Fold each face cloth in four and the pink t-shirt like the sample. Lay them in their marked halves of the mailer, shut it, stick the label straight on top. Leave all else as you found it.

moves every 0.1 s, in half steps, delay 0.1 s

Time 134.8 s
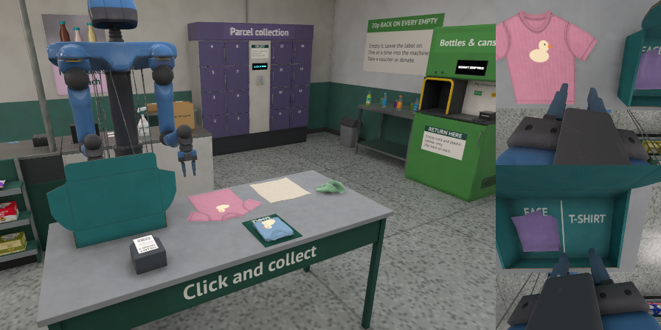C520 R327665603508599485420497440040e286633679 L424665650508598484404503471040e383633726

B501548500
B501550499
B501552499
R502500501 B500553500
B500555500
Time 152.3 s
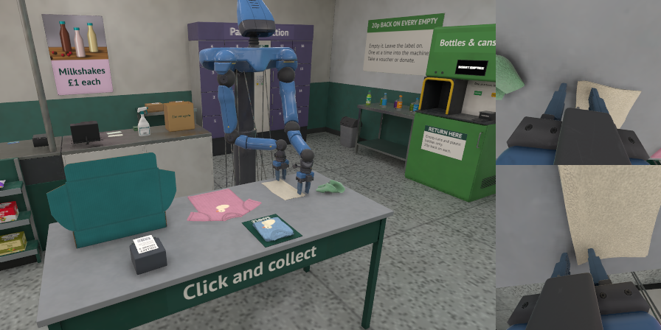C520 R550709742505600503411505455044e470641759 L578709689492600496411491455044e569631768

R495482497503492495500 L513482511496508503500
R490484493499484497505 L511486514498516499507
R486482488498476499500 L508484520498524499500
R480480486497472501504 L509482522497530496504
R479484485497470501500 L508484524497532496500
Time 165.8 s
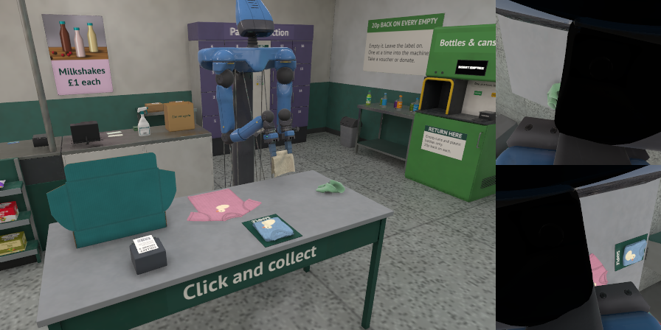C520 R532657704515595473543469415003e464641755 L557657716512595472457531585003e555641802

B500476500
B500473500
B499470500
B499466500
B500463500
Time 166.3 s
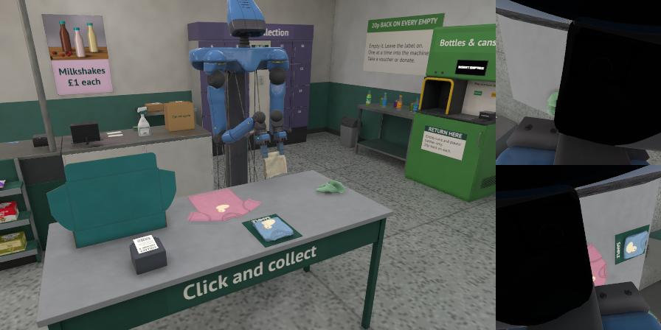C520 R518657697515595473543470415003e450641748 L543657709512595472457531585003e541641795

B500460500
B500457500
B500454500
B500451500
B499449500
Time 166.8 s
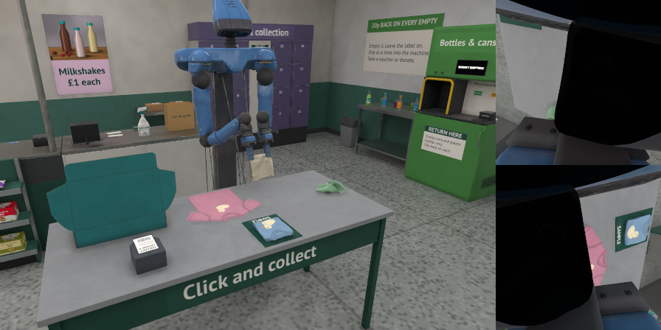C520 R496657686515595474543470415003e428641737 L521657698512595472457531585003e519641784

B499447500
B500446500
B500444500
B499442500
B499441500
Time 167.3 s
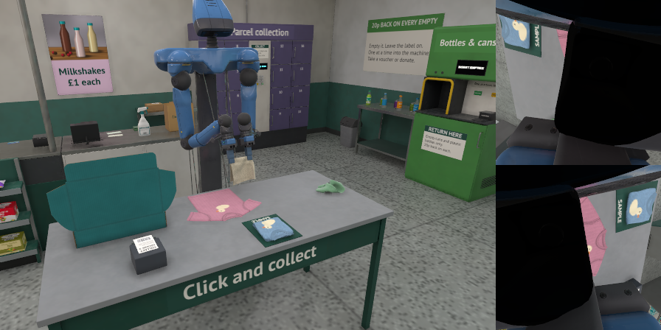C520 R471657674515595473543469415003e406641727 L496657686512595472457531585003e497641773

B500440499
B500439499
B500438500
B499438500
B499439500
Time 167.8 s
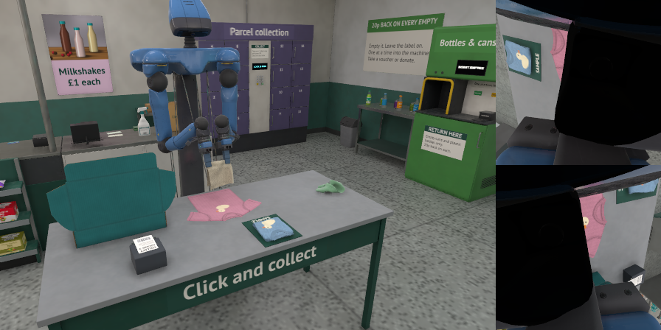C520 R438657657515595474543469415003e369641709 L462657669512595472457531585003e461641755

B500439500
B500439500
B499440500
B499441500
B500442500
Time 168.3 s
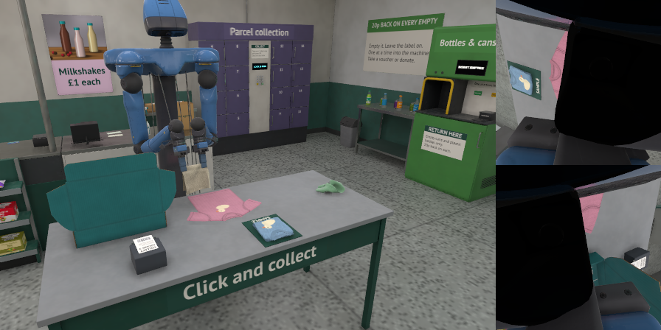C520 R410657644515595474543470415003e345641697 L435657656512595472457531585003e436641743

B500443500
B500446500
B500448500
B500449500
B499451500
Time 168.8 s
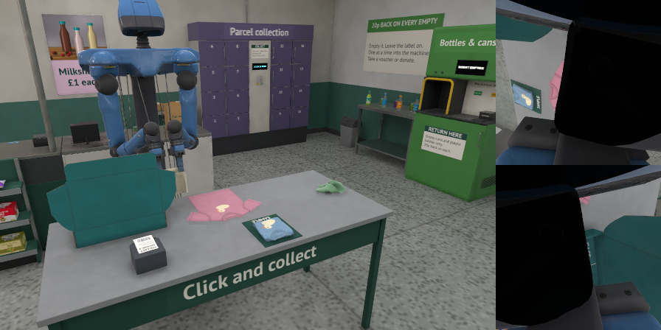C520 R380657629515595474543469415003e312641680 L405657641512595472457531585003e404641727

B499454500
B499457500
B500460500
B500463500
B500466500
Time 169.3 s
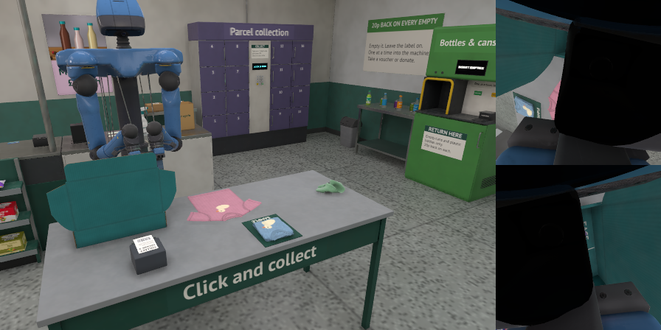C520 R360657619515595474543469415003e294641672 L385657632513595472457531585003e386641718

B500469500
B500473500
B500477500
B500480500
B500484500
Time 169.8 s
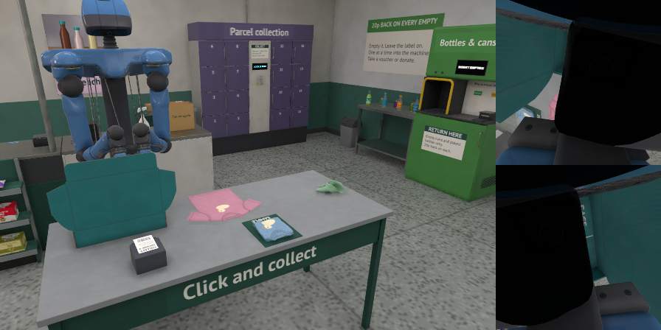C520 R346657612515595474543469415003e278641664 L370657624513595472457531585003e369641710

B499488500
B500492499
B500495500
hold
hold
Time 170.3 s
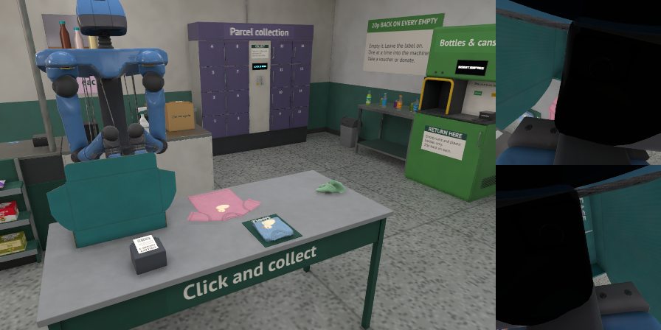C520 R342657610515595474543469415003e274641662 L367657623512595472457531585003e366641708

hold
hold
hold
hold
hold
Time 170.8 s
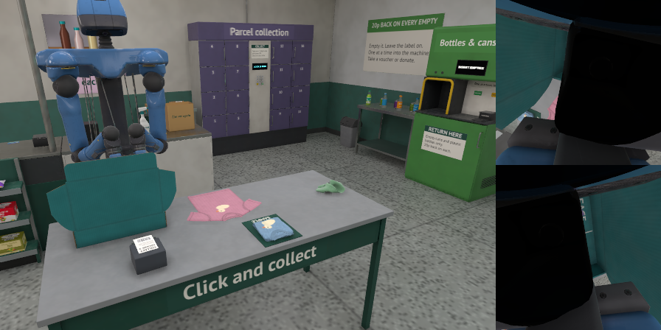C520 R342657610515595473543469415003e274641662 L367657623512595472457531585003e366641709

hold
hold
R510502485 L510502485
R518506469498502499500 L519506467498500499500
R527512455496502498500 L526512453
R530518448496500498500 L530518448496500498500
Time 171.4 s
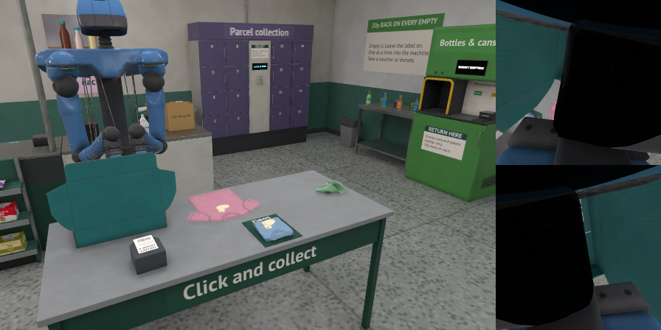C520 R345658606515595473542469415003e278641659 L369658618513595471457531585003e366641704

R529522450496500498500 L532522449
R527524455496500498500 L527526455496500498500
R524528461495500497500 L523530462495500497500
R520534465 L520534465495500497500
R517542466495500497500 L519540467495500497500
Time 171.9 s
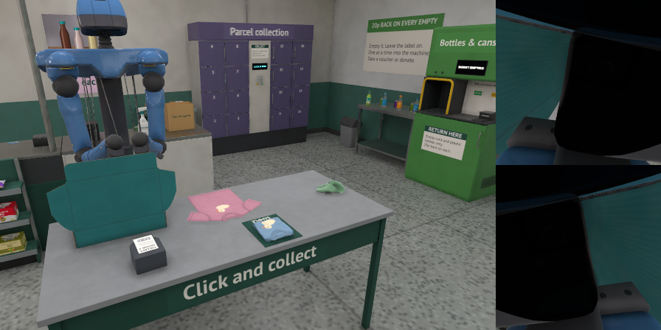C520 R353666593516594470542466416003e283640655 L377666605514594468458534584003e367640698

R515548470495500497500 L517546470495500497500
R510546480 L510546480
R504540491 L504540491
R497532505 L498532504500500500500
R492526516502500501500 L493528514502500501500
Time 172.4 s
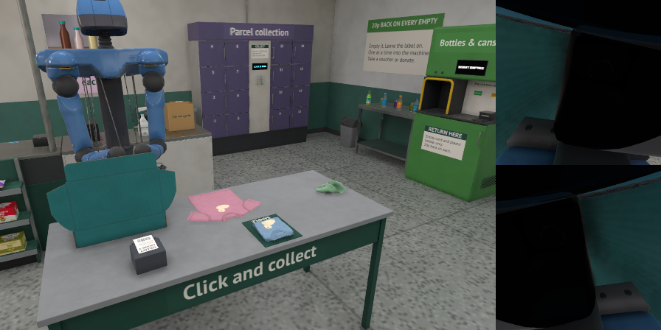C520 R356677587517593468541463417003e284639654 L380677599515593466458537583003e367640697

R490524520504500502500 L489524521504500502500
R488522523506500501500 L488522525505500503500
R486520529505500503500 L487520527507500504500
R484518532507500504500 L484518532507500504500
R482516536509500504500 L482516536507500504500
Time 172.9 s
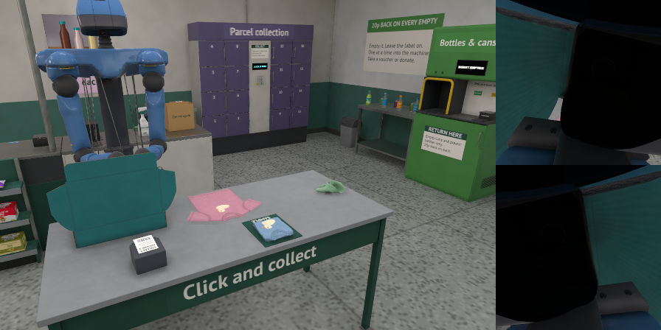C520 R352684594516595472542468415003e279640658 L377684606513595471457532585003e366641703

R481518538509500504500 L481518538509502504500
R481522538507500504500 L481522538509502504500
R482524536507500504500 L482524536507500504500
R483528534507500504500 L483528534507500504500
R483532534507500504500 L484530532505500503500
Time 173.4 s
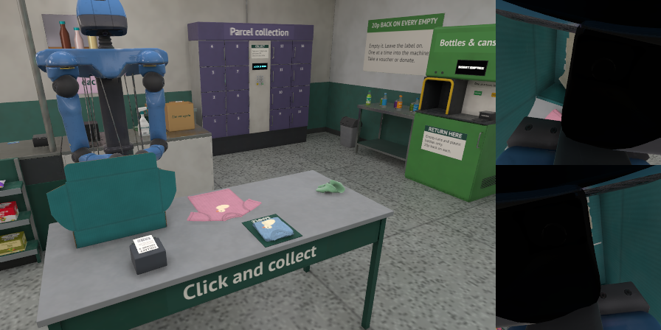C520 R348690604512597479543476413003e275641662 L372690616509597478457524587003e366641709

R484534532507500504500 L484532532505500503500
R486532529505500503500 L485532530505500503500
R487530527505500503500 L487532527505500503500
R487530527505500503500 L488532525505500503500
R488530523505498503500 L488530523505500503500
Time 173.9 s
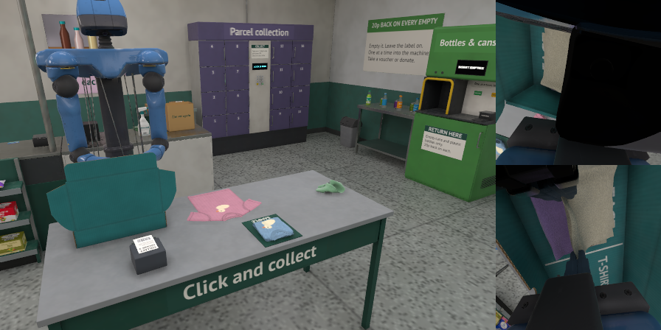C520 R344699611509598484543482412003e271641664 L368699624507598483456518588003e366641714

R490528520 L489528521505500503500
R492522516504500500500 L491522518
R494516513 L495516511502500501500
R497508505502500501500 L497508505
hold
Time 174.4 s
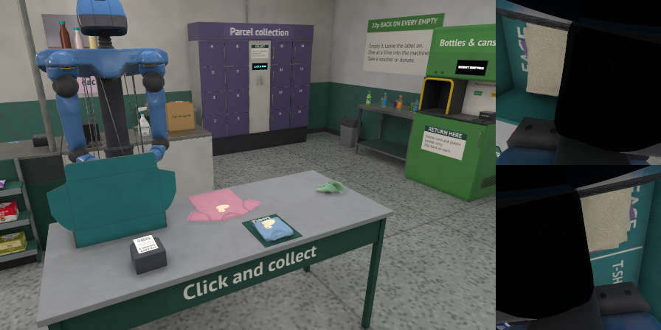C520 R341706617508599488544486411003e269641666 L366706629505599487456514589003e366641716

hold
hold
hold
R499498502500500500511 L500498500500500500511
R499496502500500500525 L499498502500500500525
R498496504502500501500 L498496504502500501500
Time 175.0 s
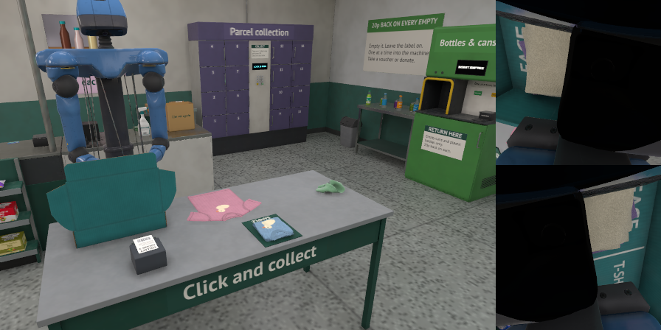C520 R341705617508599488544486411009e269641666 L365706629505599487456514589003e366641716

R498496504504500502525 L497494505504500502531
R498490504505500503500 L498490504507500504500
R498484504507500504500 L498486504509500504500
R497478505509500504500 L497480505507500504500
R496474509507500504500 L496474509507500504500
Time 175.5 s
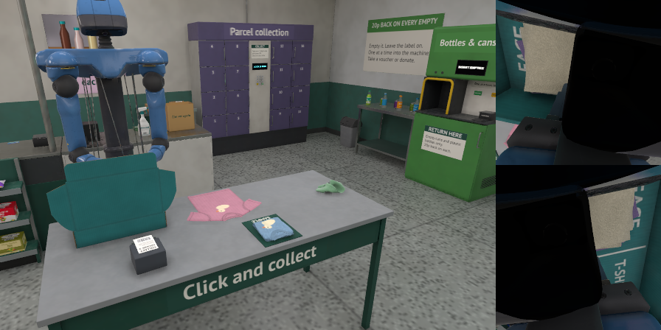C520 R341703618506600493545491411034e270641665 L365703630502600492456508589034e366641715

R496466507504500502500 L496464507
R499456502502500501503 L499454502
R504444493500500500500 L504444493
R505440485496502498500 L507440486498498499505
R499454484496508498500 L512456490496492498500
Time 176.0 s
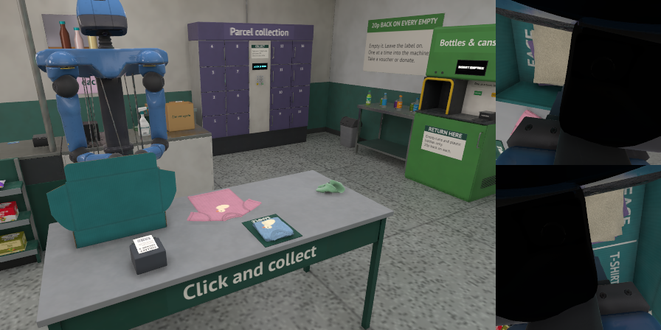C520 R341689617505600495544493411037e271641664 L365689630501600493455507589034e366641712

R490474484500516500500 L516474499498484499511
R480478481500526500500 L521480504499474502500
R475476479499532497500 L523476503497470501517
R473476478499532497500 L524476505497468501500
R472476479498532499503 L526476506497468501505
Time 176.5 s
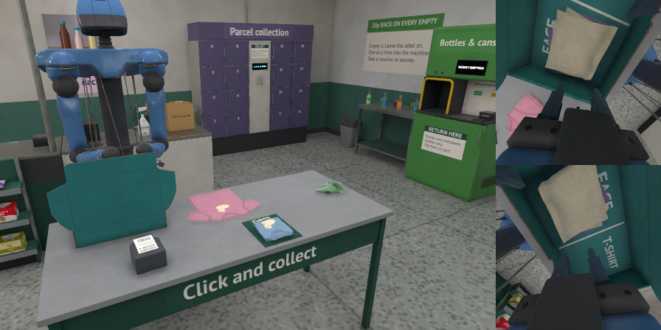C520 R335682612505600493521492403037e271641664 L371682630503600491435508576051e366641713

R473480478498532499500 L527480504498468499500
R473482478499532497500 L527482504498468499506
R470486479499532497500 L528484503497468501500
R470488479499532497500 L529486505499466502505
R472488479501532498500 L529488505499468502500
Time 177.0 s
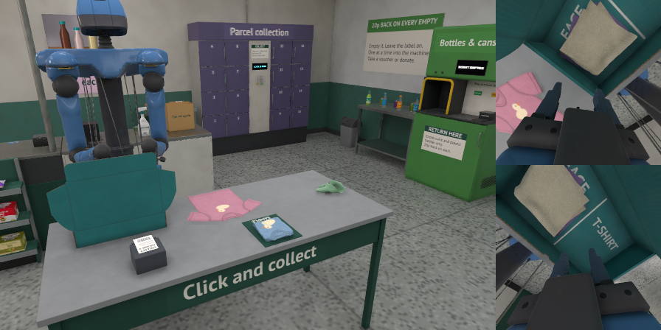C520 R328678606505599491493491401040e270641665 L378677631505599490417509554067e366641713

R471490481502532496500 L527490504498468504505
R471490481500532496500 L529490505498468504500
R471490481500532496500 L529490505499468502505
R470490480499532497500 L529492505499468502500
R469492482499532497500 L528492507499468502504
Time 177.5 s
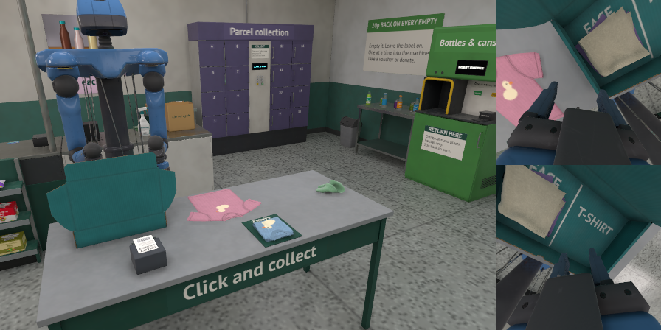C520 R319674600506599490460493409040e269641666 L387674633505599491403507523077e366641712

R468494484502534496500 L530492508498468504500
R468494484502532496500 L530494506498468504505
R468494484500532496500 L531494504499468502500
R468494484500532496500 L530496506499468502505
R467496486499532497500 L530496506499468502500
